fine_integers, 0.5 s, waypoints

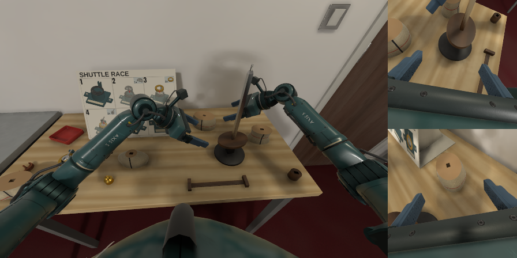R 616 -202 126, 42 69 -59, 86 -51 2, 110. L 472 -48 143, 16 -75 -64, -98 -20 0, 105. Base. Head -4 42. Camera 113 -6 486, 74 -5 -67, -7 -100 0
61634,-20180,12643,-21413,-12272,-11032,10963,47243,-4840,14255,18925,-15509,8880,10485,0,0,0,-670,7362

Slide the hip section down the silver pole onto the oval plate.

66298,-12164,9920,-20789,-13626,-9562,10963,47208,-4836,14274,18929,-15518,8882,10485,-11,-5,0,-670,7362
